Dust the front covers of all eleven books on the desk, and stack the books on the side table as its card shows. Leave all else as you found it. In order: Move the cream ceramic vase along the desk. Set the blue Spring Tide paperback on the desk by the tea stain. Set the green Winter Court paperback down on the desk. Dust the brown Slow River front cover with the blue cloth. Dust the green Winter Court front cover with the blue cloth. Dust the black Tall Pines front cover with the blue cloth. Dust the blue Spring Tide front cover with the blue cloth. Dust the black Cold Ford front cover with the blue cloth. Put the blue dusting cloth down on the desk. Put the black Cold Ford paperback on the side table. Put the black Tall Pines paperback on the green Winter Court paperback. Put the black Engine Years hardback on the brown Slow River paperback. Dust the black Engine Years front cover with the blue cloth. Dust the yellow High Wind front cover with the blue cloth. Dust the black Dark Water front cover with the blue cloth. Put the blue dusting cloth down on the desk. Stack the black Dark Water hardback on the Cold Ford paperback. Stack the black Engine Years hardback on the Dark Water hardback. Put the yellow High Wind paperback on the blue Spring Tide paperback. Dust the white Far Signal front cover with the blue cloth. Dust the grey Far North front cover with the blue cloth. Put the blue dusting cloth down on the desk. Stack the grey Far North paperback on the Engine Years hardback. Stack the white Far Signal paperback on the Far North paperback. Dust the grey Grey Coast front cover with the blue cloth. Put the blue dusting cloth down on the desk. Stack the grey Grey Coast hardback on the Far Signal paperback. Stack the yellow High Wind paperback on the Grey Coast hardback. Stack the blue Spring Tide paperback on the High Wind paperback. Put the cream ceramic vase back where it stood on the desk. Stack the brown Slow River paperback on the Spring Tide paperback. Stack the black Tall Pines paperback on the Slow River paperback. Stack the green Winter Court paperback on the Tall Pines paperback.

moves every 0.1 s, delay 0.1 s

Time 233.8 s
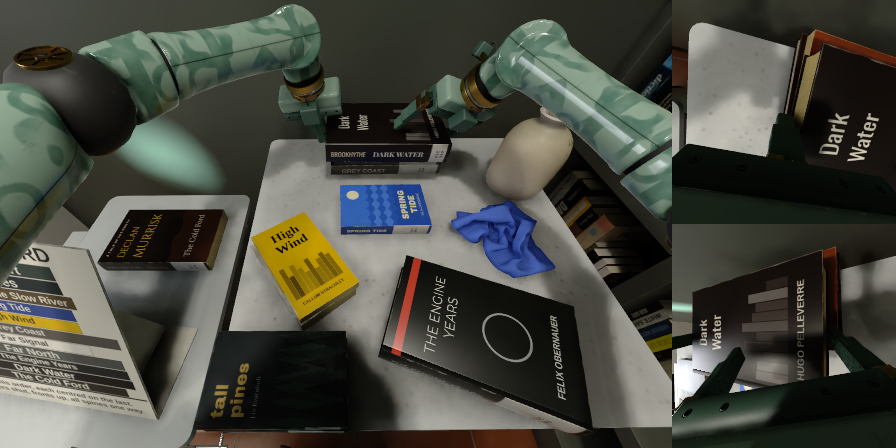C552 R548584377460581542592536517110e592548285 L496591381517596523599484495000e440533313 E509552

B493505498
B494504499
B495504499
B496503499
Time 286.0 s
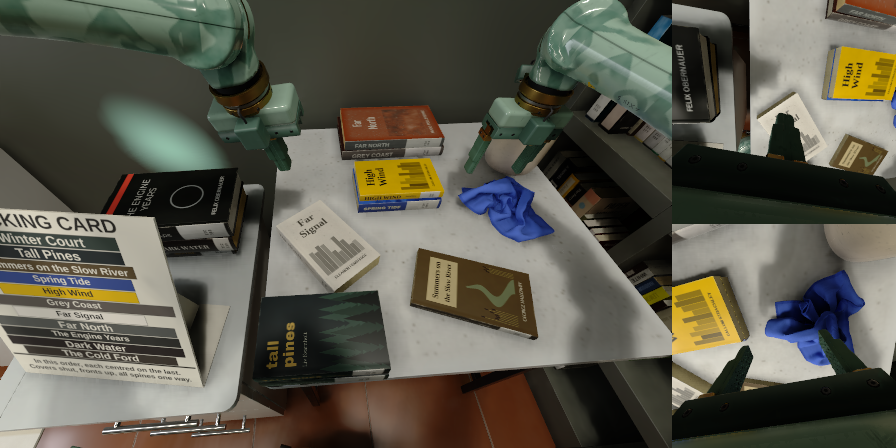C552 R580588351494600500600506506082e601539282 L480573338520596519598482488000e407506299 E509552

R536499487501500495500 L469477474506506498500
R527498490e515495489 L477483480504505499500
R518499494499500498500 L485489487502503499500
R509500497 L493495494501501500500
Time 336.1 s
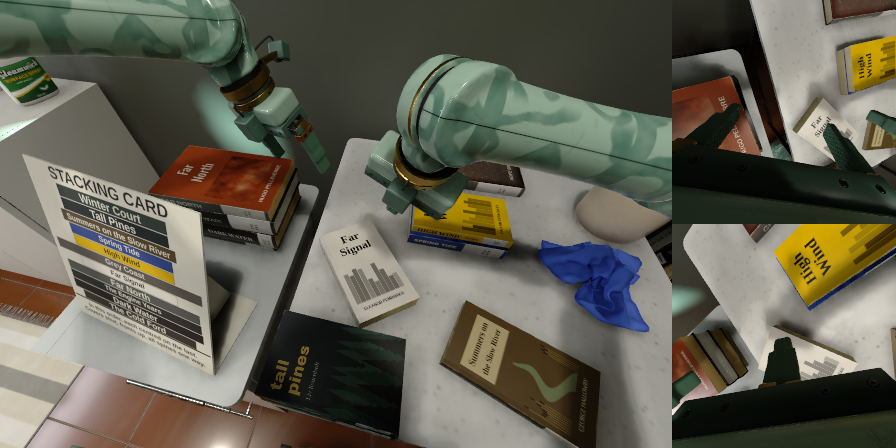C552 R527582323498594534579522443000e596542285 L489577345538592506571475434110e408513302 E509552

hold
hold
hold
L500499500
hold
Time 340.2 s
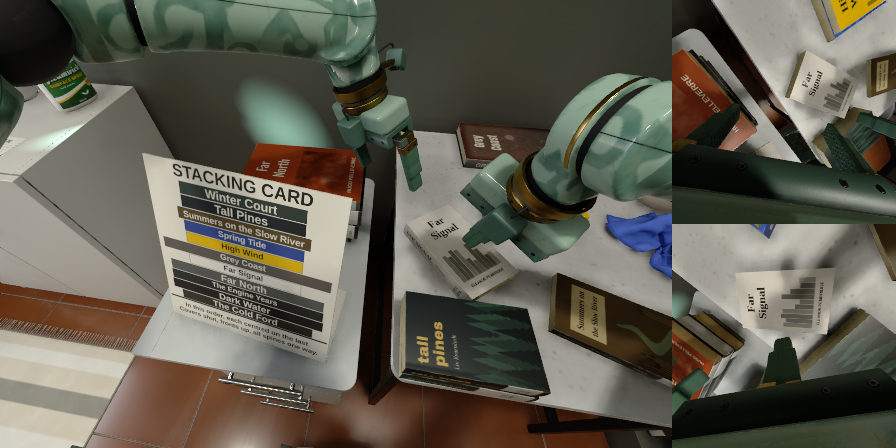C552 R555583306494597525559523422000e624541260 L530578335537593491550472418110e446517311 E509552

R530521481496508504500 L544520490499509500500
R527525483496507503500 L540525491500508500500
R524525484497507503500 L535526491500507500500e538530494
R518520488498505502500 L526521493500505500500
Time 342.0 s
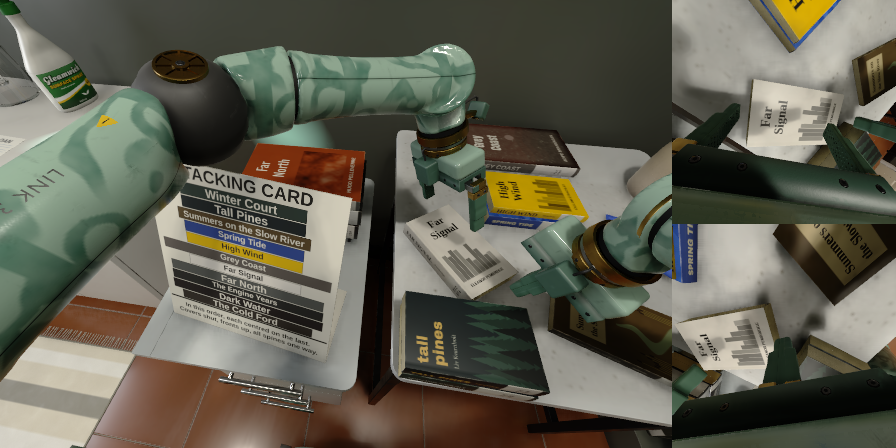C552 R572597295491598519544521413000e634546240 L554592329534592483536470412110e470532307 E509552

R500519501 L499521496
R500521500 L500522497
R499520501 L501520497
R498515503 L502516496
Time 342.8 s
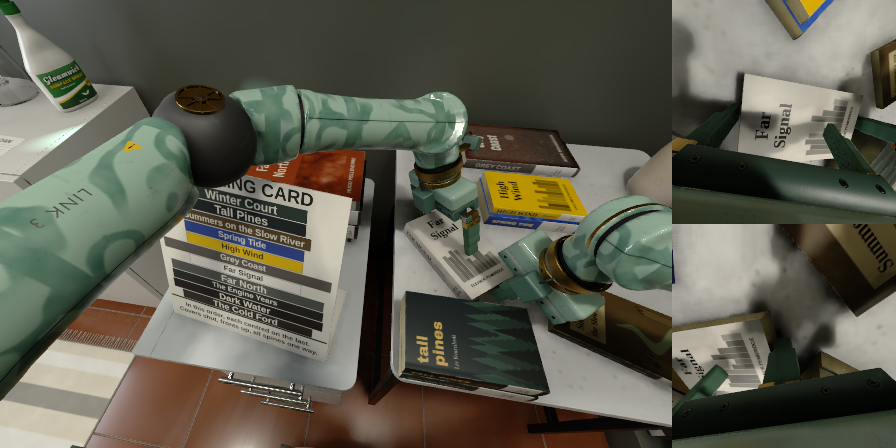C552 R571609298491598519544521413000e632552242 L555604325534593483536471412110e470539307 E509552

R496499506500501501500
hold
R497499505502500501500
R497499505
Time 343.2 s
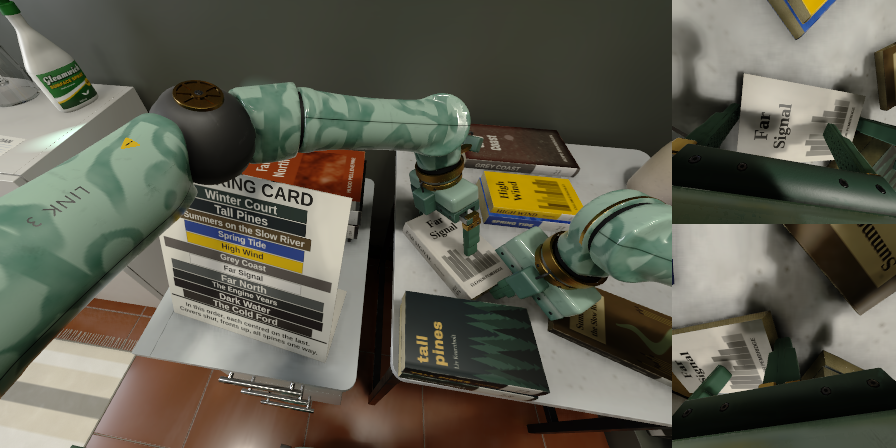C552 R571609299492598517544519412000e631552244 L555605325533593486537473411110e470538307 E509552

hold
R497498505 L505497490
R497492505 L505491490
R497482505 L505482490e500490500
R497468505 L505469490e499482500
R496458506502499501500 L503459491e496478500
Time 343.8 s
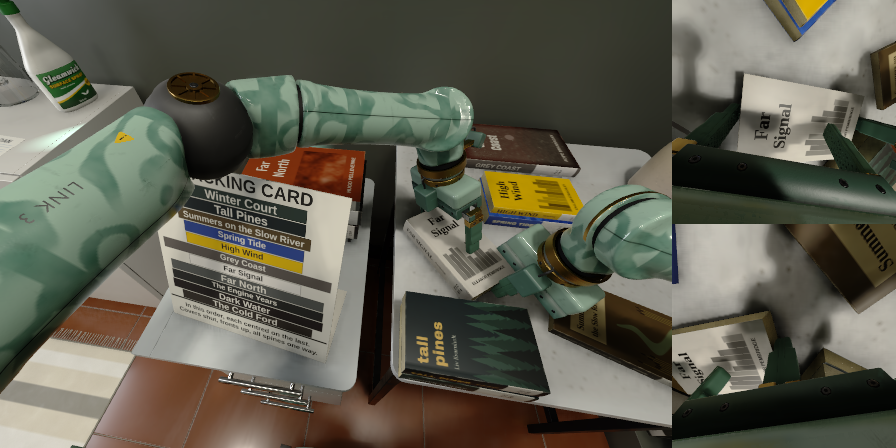C552 R570606299492598517544519412000e631551244 L555601325533593486538474411110e470535307 E509552

R489456513502496501500 L493457496496497498500e486477503
R480460521503492501500 L481460502496493497500e473476506
R471463529503488501500 L470464508496489497500
R465466534502486501500e474492543 L463467511496487497500
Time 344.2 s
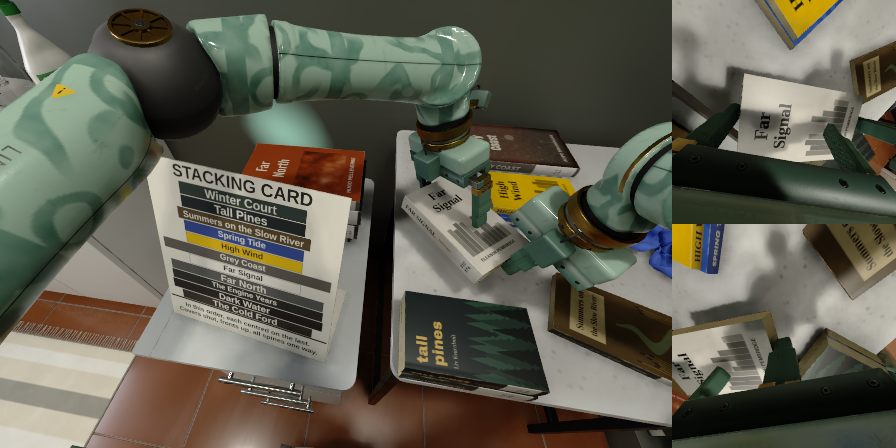C552 R567590303491598516549519415000e629544250 L550585328533594488543474413110e463524309 E509552

R461469538502485501500 L459471513496486497500
R459474539503483501500 L458476514496485497500
R457480541503482502500 L457482515496484497500
R455487542503482502500 L457488515496484497500e458490496
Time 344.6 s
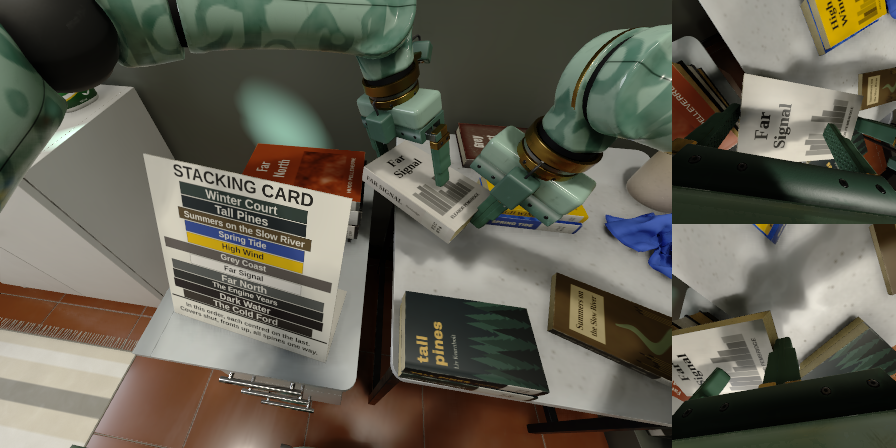C552 R554579316488598513567518428000e618540268 L531574337536593496561474425110e445515310 E509552

R452493542503482502500 L457494516497483497500e460492494
R451496542503482502500 L457498516497483497500e463497494
R450499542503482503500 L458501515497483497500e464501493
R449503542503482503500 L460505515497483496500e467504493
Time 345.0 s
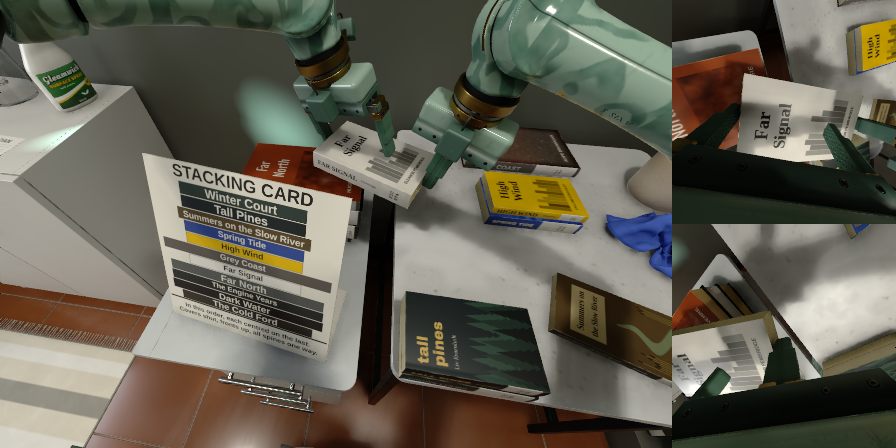C552 R537576333485598509583518448000e599540283 L510571348536593506578474443110e427511308 E509552

R448507541502482503500 L462509516497484496500e472506494
R447509539502482503500 L464511516497484496500e476507494
R450512535503484503500 L470514514498486496500
R456513529503486503500 L477515510499488496500
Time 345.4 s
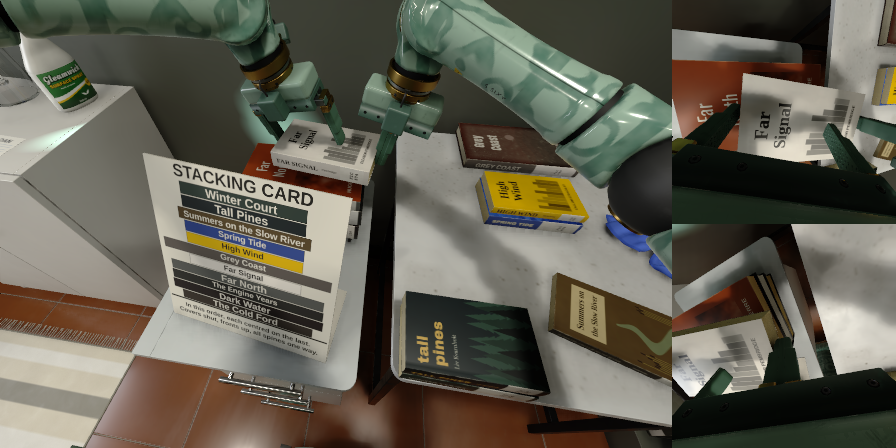C552 R520580350483598504594517470000e573542293 L490576357533593514590474466110e415512305 E509552

R467516518503491504500 L489517504499493496500
R478516508503495504500 L501516501499498495500
R485509502502498504500 L509509497
L511502496
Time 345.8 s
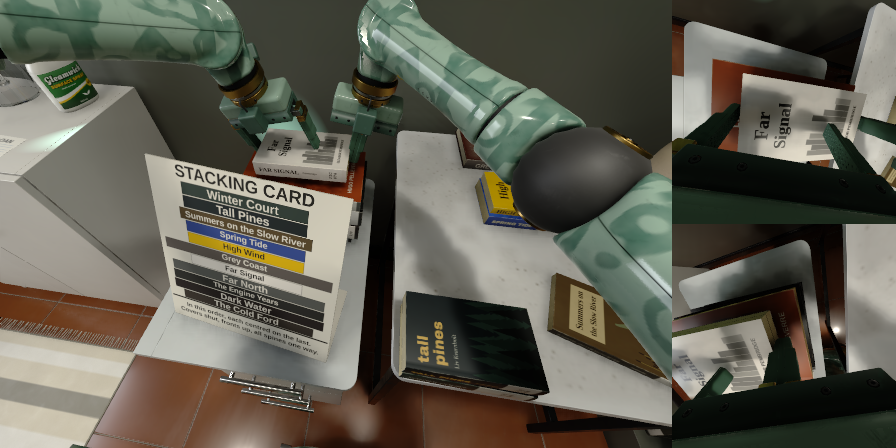C552 R511588359483599502597517484000e554542293 L480583362531593519594474478110e410516304 E509552

hold
R488497498
hold
hold
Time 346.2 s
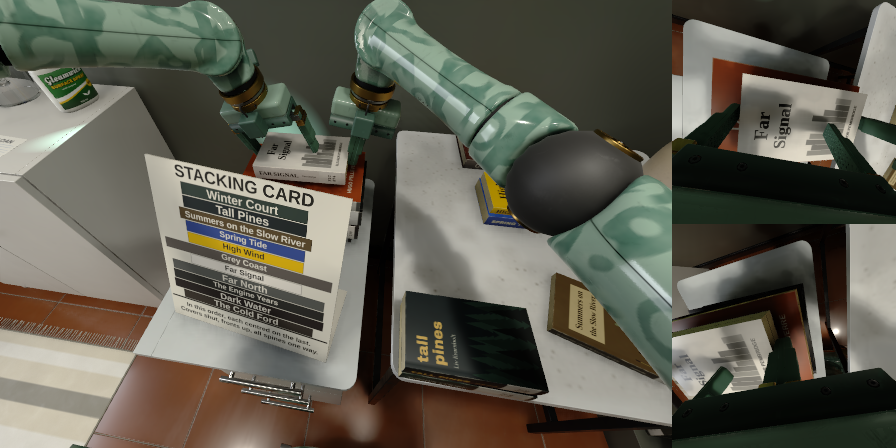C552 R511589359483599503597517484000e553542293 L479585362530593519594474478110e410517304 E509552

hold
R487498498 L511498495
R488500498 L512500495
R488502498 L512502496
R488503498 L512503496
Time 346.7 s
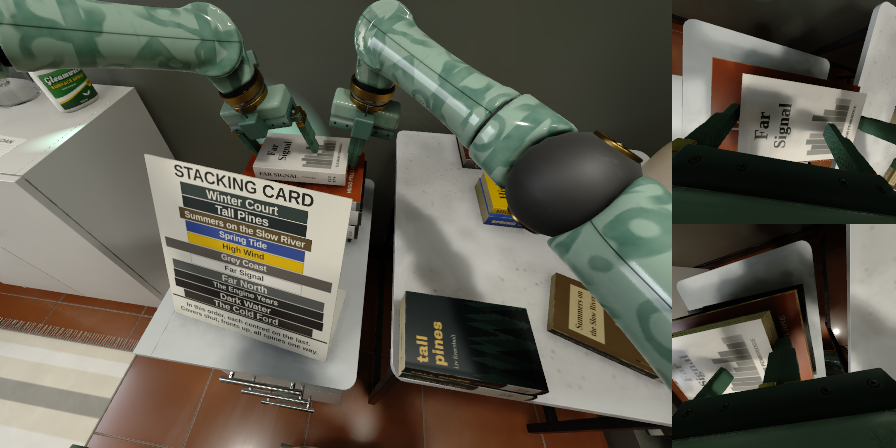C552 R511590359483599503597517484000e553543293 L480585362530593519594474478110e410517304 E509552

R487502498 L512503496
R487502498 L512503495
R500499499500500500500 L500499499500500500500
hold
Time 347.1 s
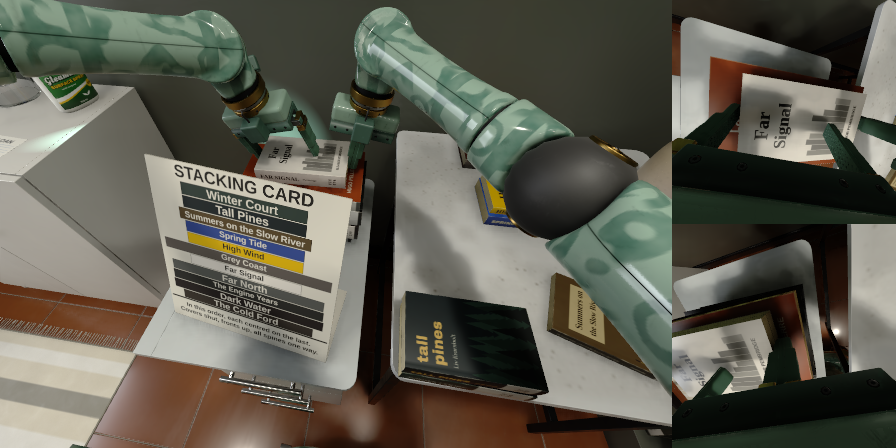C552 R511592359483599503597517484000e553543293 L480587362530593519594474478110e410518305 E509552

hold
hold
hold
hold
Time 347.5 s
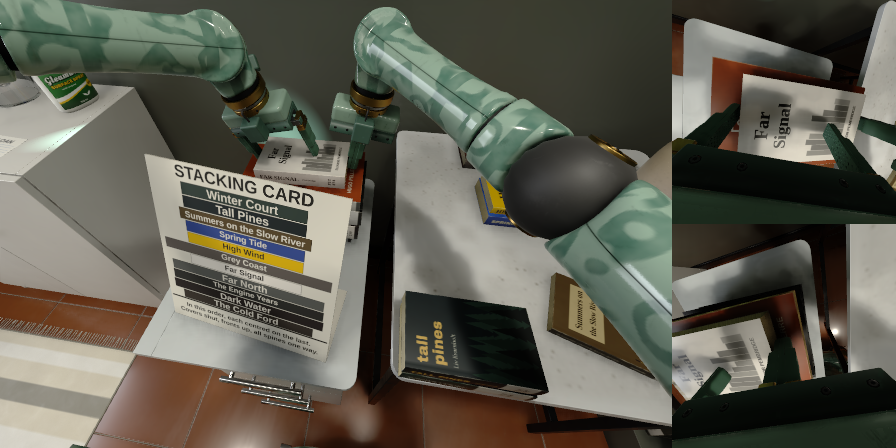C552 R511592359484599502597516484000e553543293 L479587363529594519594475479110e410517305 E509552

R503499499 L497500499
R508499498 L493500500
R513499498 L488499501
R514499498 L486499501
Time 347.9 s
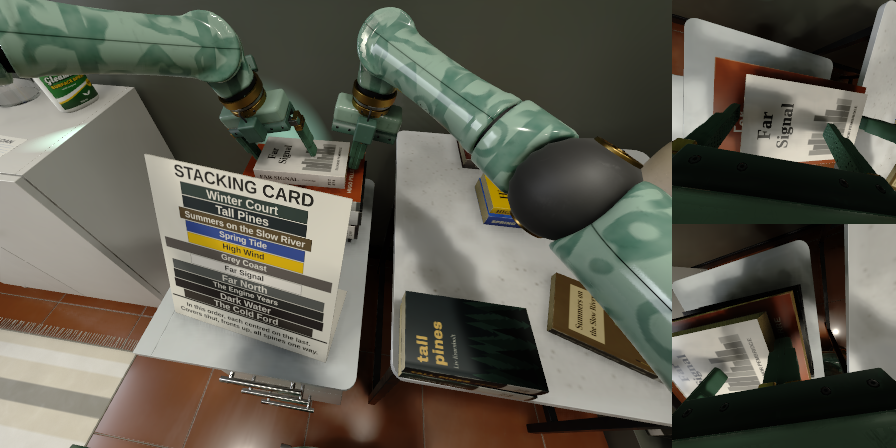C552 R513591359483599503597517484000e555544293 L478587363530593519594474478110e409518304 E509552

R509499498 L491499500
hold
hold
hold
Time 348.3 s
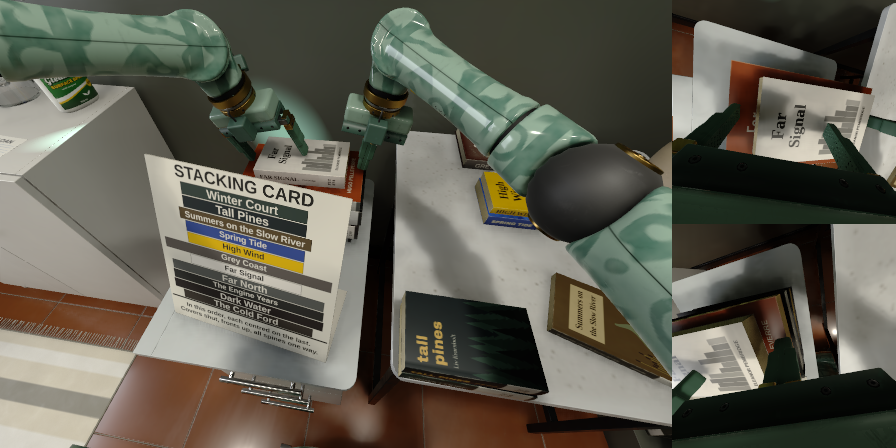C552 R516591358483599503597517484000e560545294 L474587363531593519594474478110e406519303 E509552

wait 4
L501499499
hold
L500499499
hold
R500495499e505503504 L499495499e497502500
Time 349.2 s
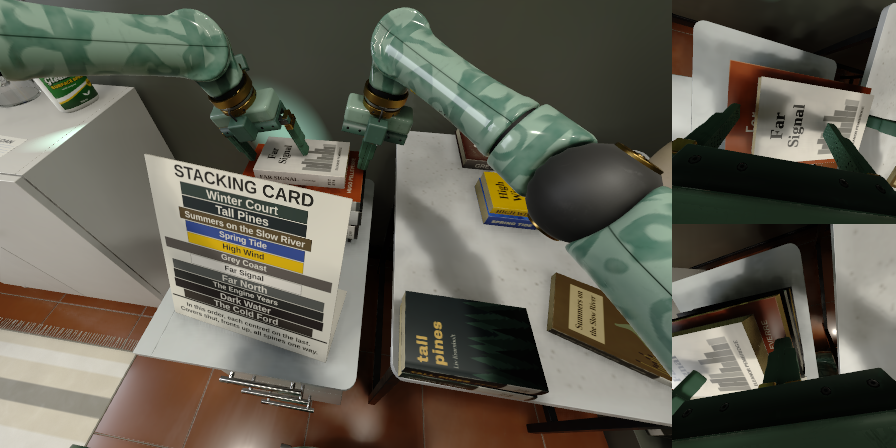C552 R516591358483599503597517484000e559545294 L475587363530593519594474478110e406518303 E509552

R501487499 L500487499
R503478499 L499478500
R506467498 L499466500
R516473493500500499510 L499470498
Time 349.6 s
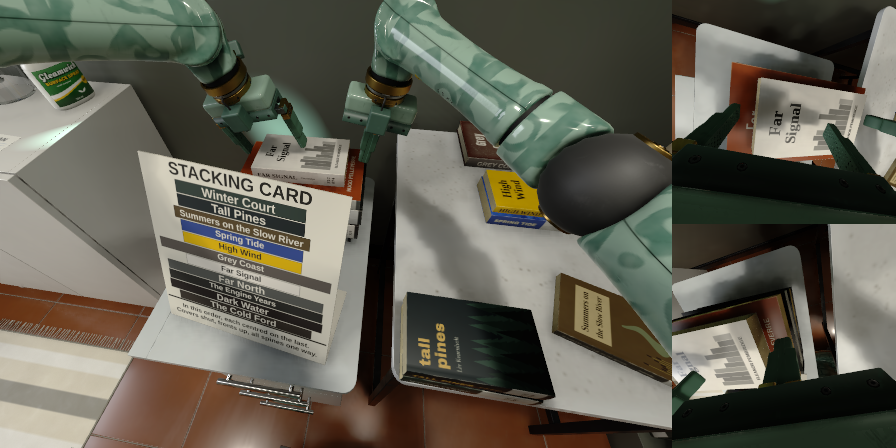C552 R517584357483599503597517484000e561542293 L474580362530593519594474478110e405515301 E509552

R530486491499500499508 L500483499
R542499489499500499500 L501495500
R551503487499500499507
R554504484499500498513
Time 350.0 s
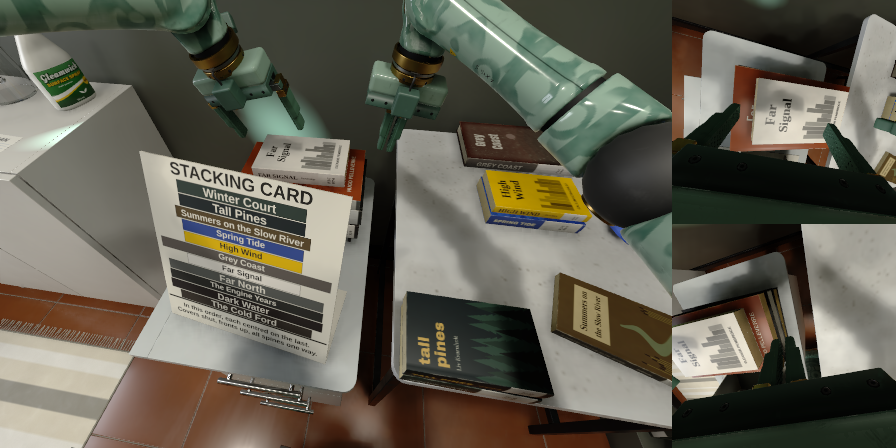C552 R528577354484599503597516484006e573540293 L474572362530593519594474478110e405512300 E509552

R555504484499500498500
R555505484499500498507
R556505485499500498500
R556505485498500498506
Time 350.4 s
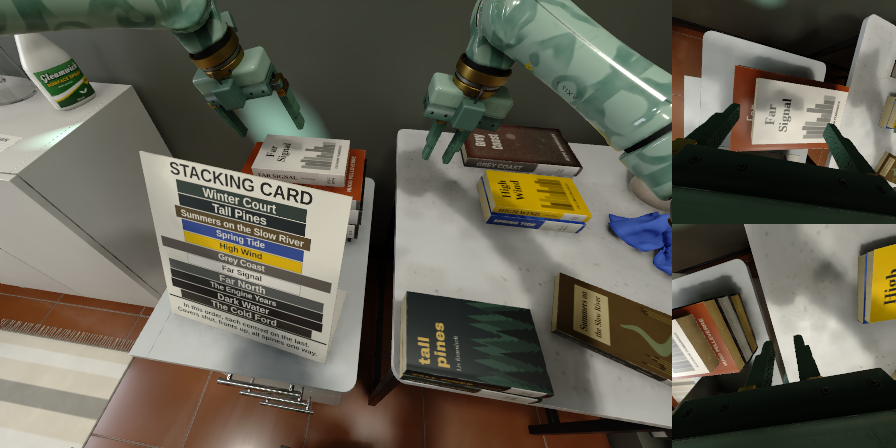C552 R553579347487599503598513484026e597544284 L474572362530593519594474478110e405512300 E509552

R556505485498500498500
R556505485499500498507e531506478
R556504485499500498500e528507477
R555504485499500498506
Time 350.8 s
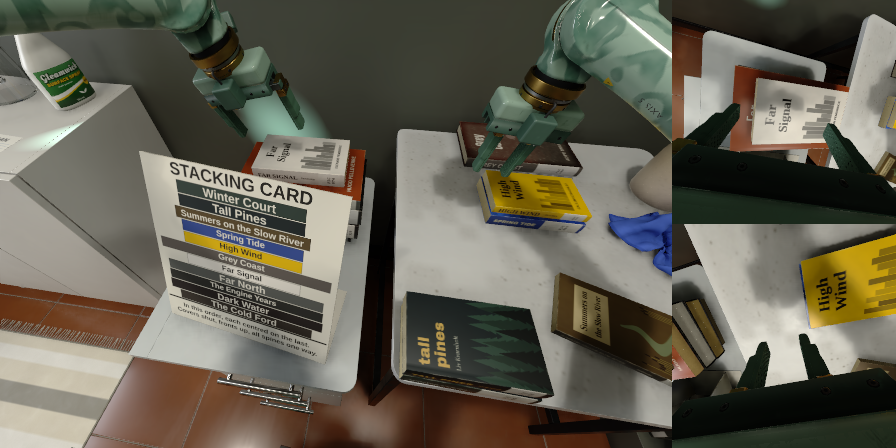C552 R574581342490599502598511484039e607545277 L474572362530593519594474478110e405512300 E509552

R555504485499500497500
R554504485500500497507
R555503485500500498500
R555503486499500498506
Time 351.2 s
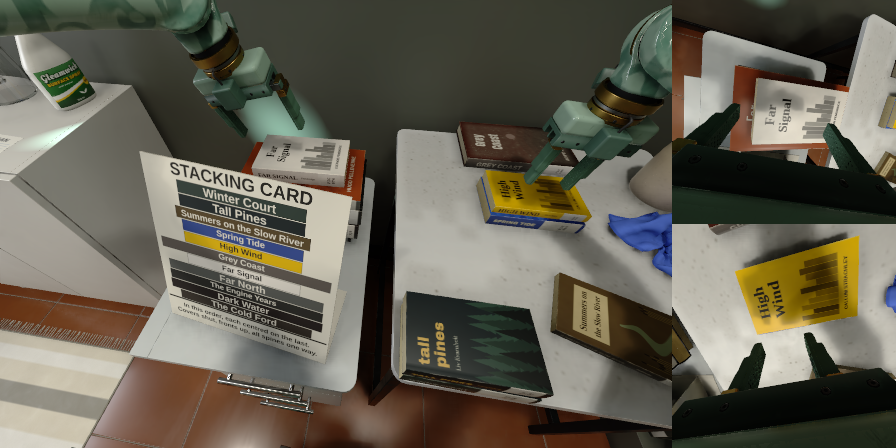C552 R597583336493600502598508484052e618547267 L474572362530593519594474478110e405512300 E509552

R555503486499500498500
R554503486500500497507
R555503485e510504485
R555503486500500498507
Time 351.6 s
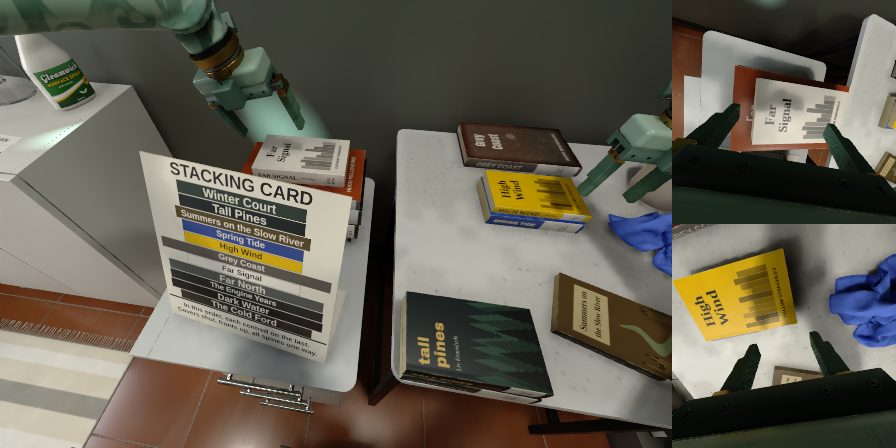C552 R620584329495600501599505484065e624547259 L474572362530593519594474478110e405512300 E509552

R555504486499500497500
R554504486500500497506
R553503486500500497500
R545502488
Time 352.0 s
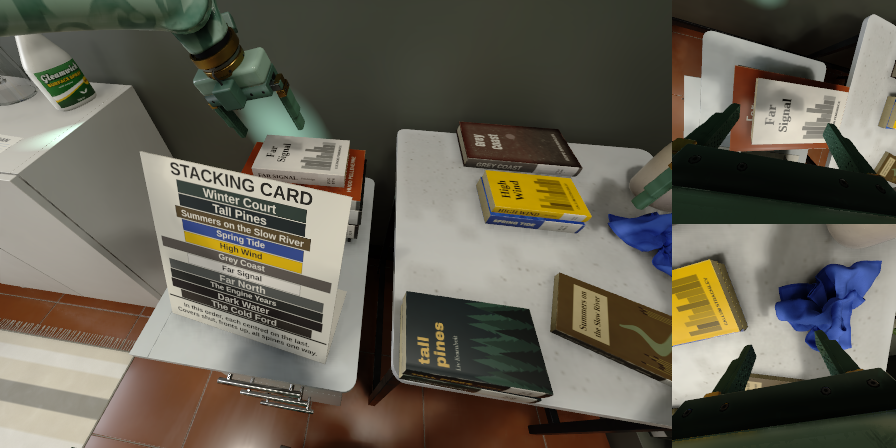C552 R643586323497600500599503484078e627547255 L474572362530593519594474478110e405512300 E509552

R532501492500500498500
R518500496
R507499499
R501499500500500499503
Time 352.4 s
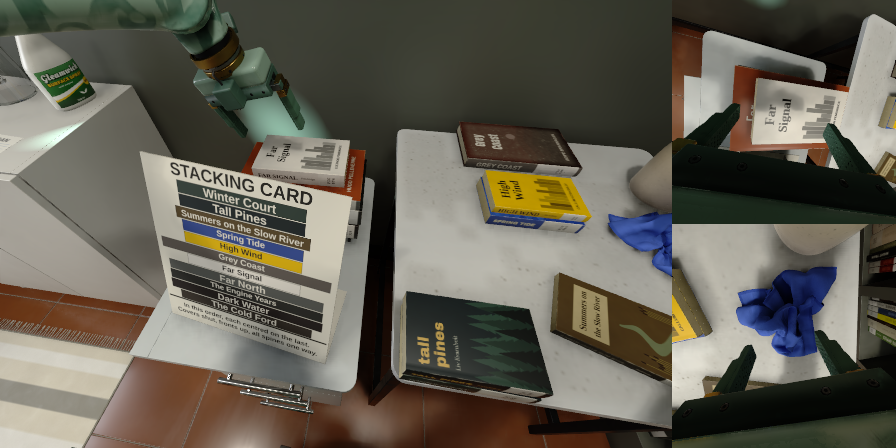C552 R657587319499600500599501484078e626546255 L474572362530593519594474478110e405512301 E509552

hold
hold
hold
hold
R500505502
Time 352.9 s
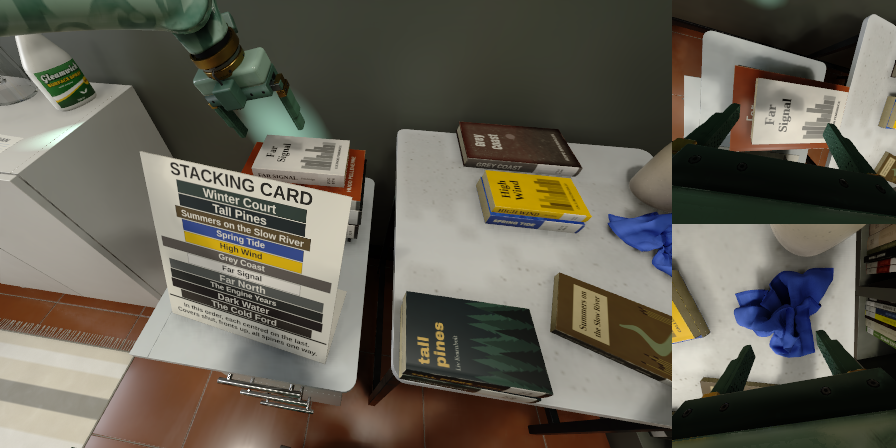C552 R657587319500600500599500484081e626546255 L474572362530593519594474478110e405512301 E509552

R500512503
R500523505
R500530506
R499532505
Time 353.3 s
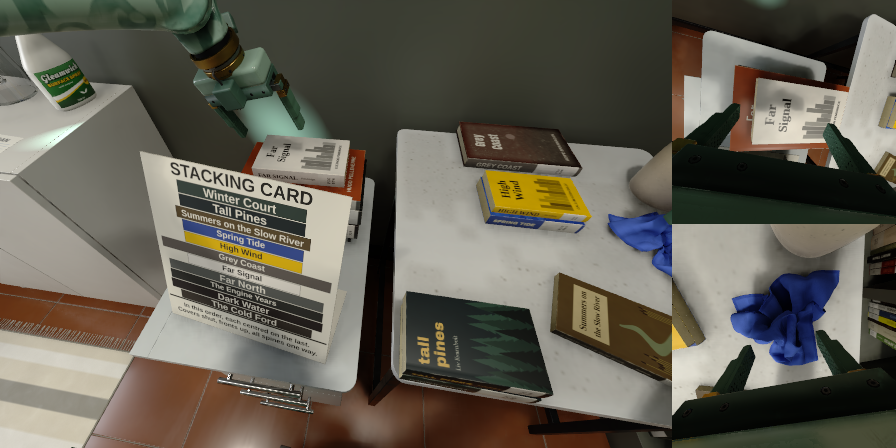C552 R658594321499600500599501484081e625548257 L474572362530593519594474478110e405512301 E509552

R500529502
R500522500
R500516500
R500508500501500499500
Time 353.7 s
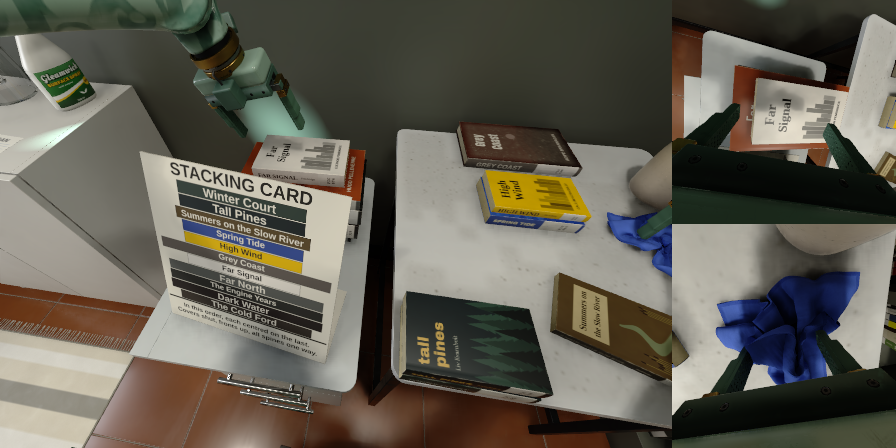C552 R657606322499600500599501484081e623553258 L474572362530593519594474478110e405512301 E509552

R500502500501500500497
R500499499500500500496
R500499499500500500490
R500500500500500500490
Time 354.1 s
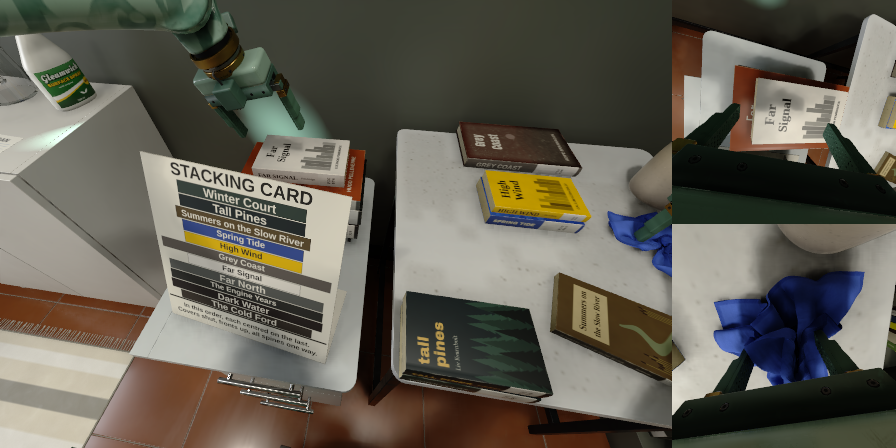C552 R657607322500600500599500484068e623554258 L474572362530593519594474478110e405512301 E509552

R500500500500500500490
R499499500500500500490
R500499499500500499490
R500500499500500500490
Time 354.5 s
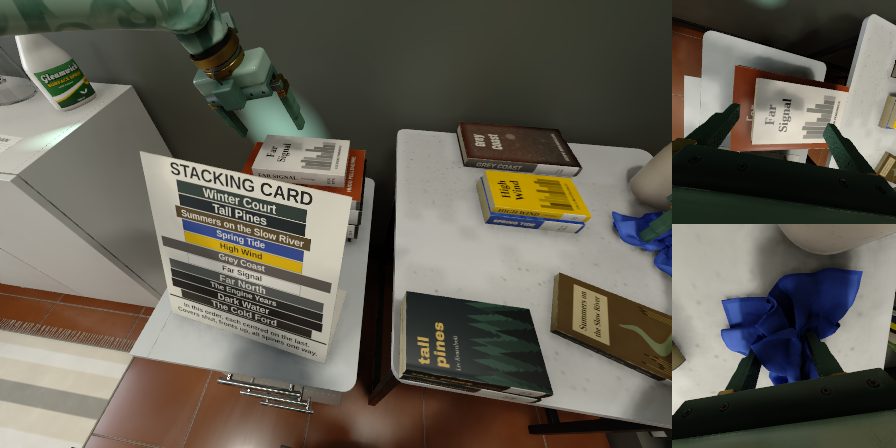C552 R657607322500600500599500484048e623554258 L474572362530593519594474478110e405512301 E509552

R500500499500500500490
R500499500500500500490
R500499499500500500490
R500499499500500500490
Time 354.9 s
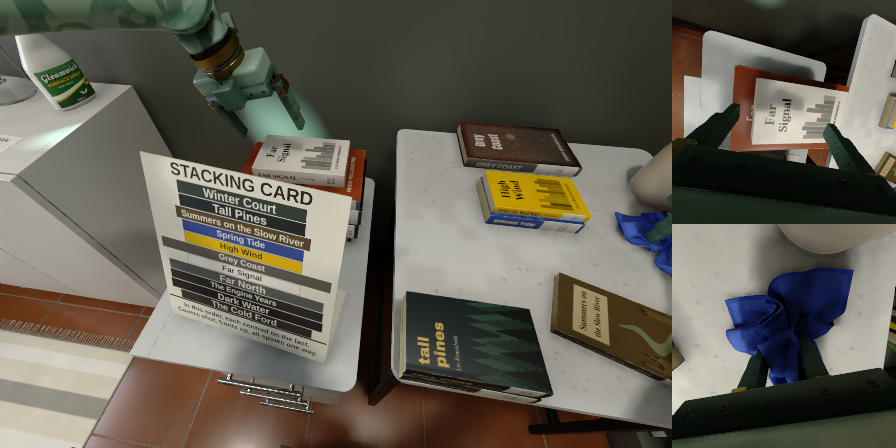C552 R657607322500600500599500484029e623554258 L474572362530593519594474478110e405512301 E509552

R500500499500500500490
R500500500501500500490
R500500500501500500490
R500499499500500500490
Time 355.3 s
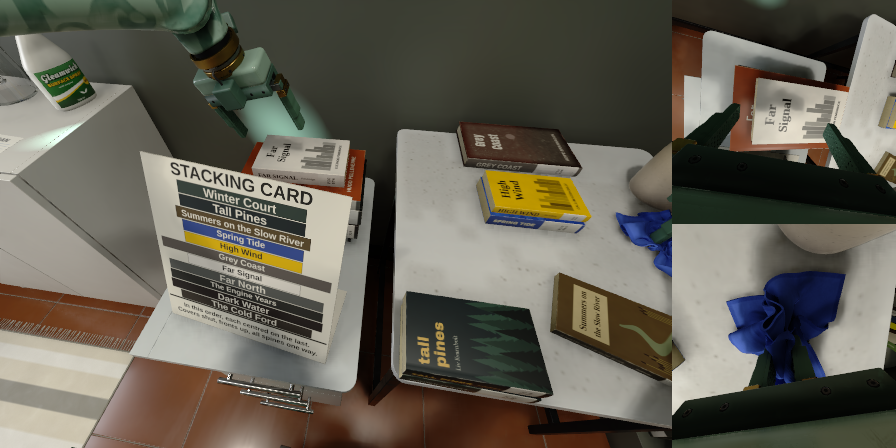C552 R658607322500600501599500484016e623554258 L474572362530593519594474478110e405512301 E509552

R500500499500500500492
R500500500500500500492
R500500500500500500492
hold
hold
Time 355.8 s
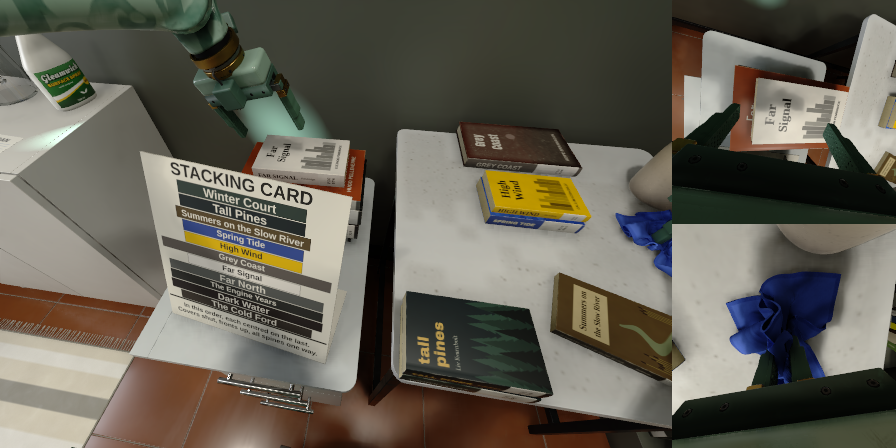C552 R657607322500600500599501484015e623554258 L474572362530593519594474478110e405512301 E509552

hold
R500499499
R500495499
R500488499
R499477500
R499469499
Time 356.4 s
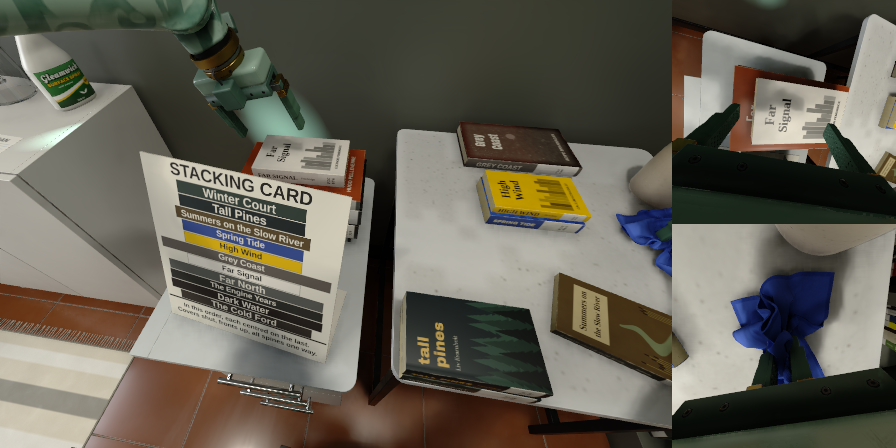C552 R657604321500600501599501484015e624553257 L474572362530593519594474478110e405512301 E509552

R500465499
R500465499
R500473499
R500483499
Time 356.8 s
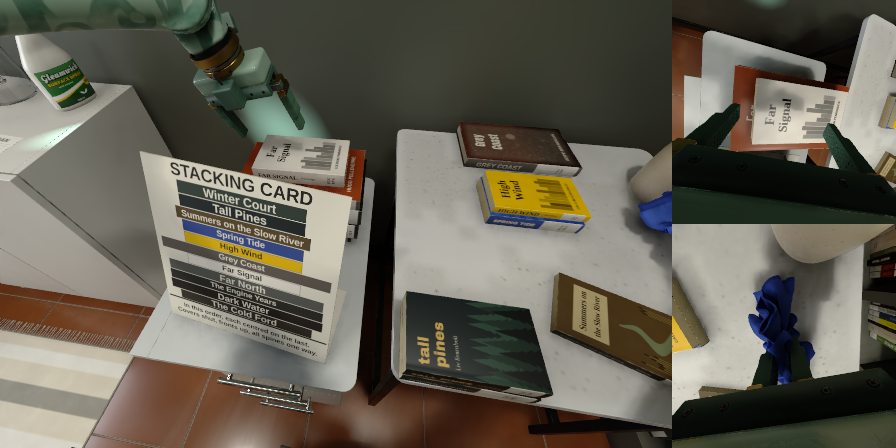C552 R657590322500600501599501484015e625548258 L474572362530593519594474478110e405512301 E509552

R500492499
hold
hold
hold
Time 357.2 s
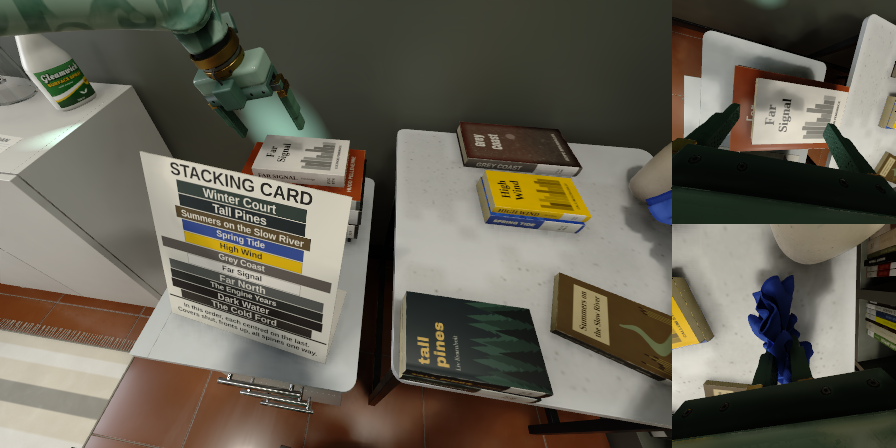C552 R657587321500600501599501484015e625546258 L474572362530593519594474478110e405512301 E509552

hold
hold
hold
hold
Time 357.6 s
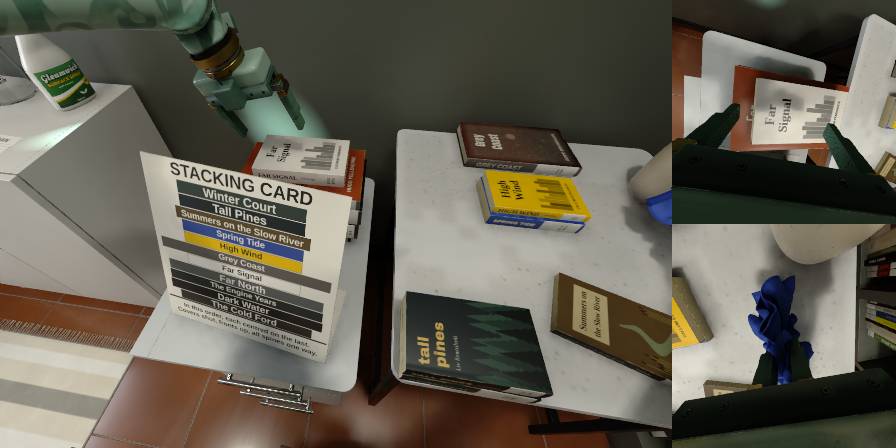C552 R657587321499600501599501484015e625546258 L474572362530593519594474478110e405512301 E509552

hold
hold
hold
hold
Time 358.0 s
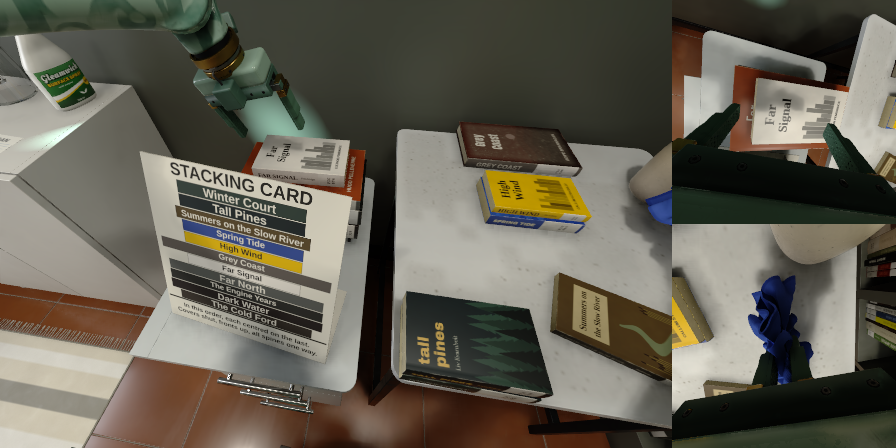C552 R657587321499600501599501484015e625546258 L474572362530593519594474478110e405512301 E509552

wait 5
R497494501501501499500 L499494496500500500495
R492488504503502499500 L499487492501500500481
R485479507505503498500 L498476486
R479471509508505498500 L496468481501500501483
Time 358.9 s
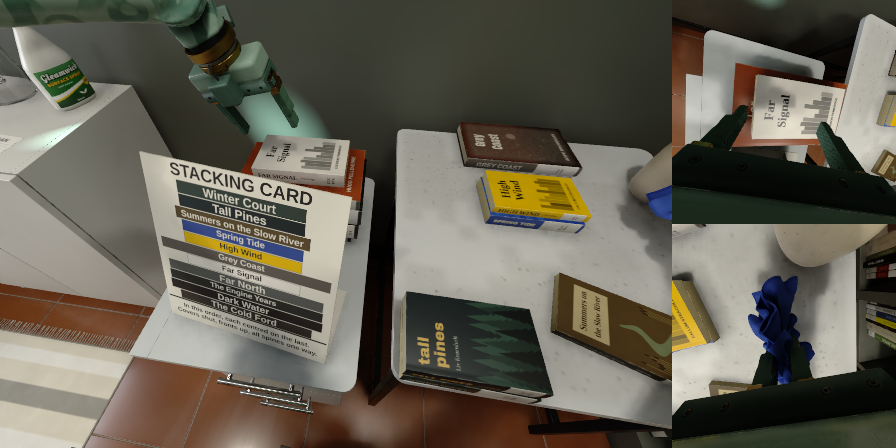C552 R655584323501600503598500482015e625545257 L473569360530593520594474478091e404511299 E509552

R475465511509505498500 L496462477e492477484
R474462512510506498500 L496459475501499501486
R475463512510506497500 L496460476501499501500
R477466510509505498500 L496464478501500501495
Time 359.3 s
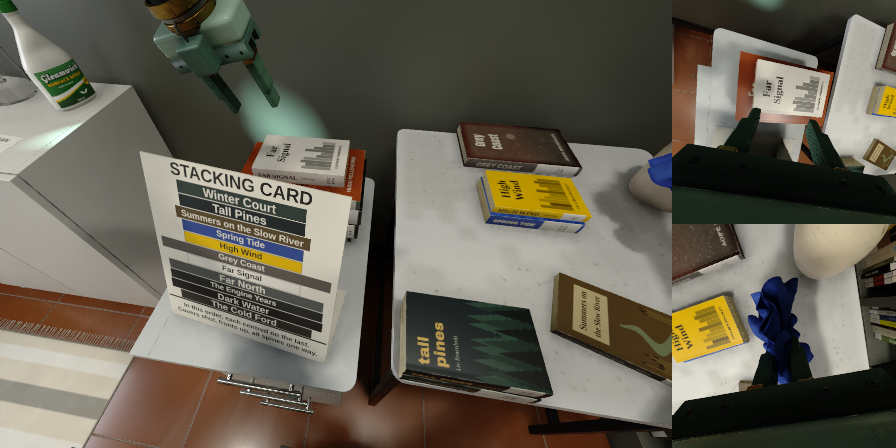C552 R645570328506598516597498474015e627543254 L472553351529593522595476478060e400503293 E509552

R483475508506504499500 L497473484500500501500e495494492
R489484505504503499500 L498482490e497499497
R494493503 L499492495e499501500
hold
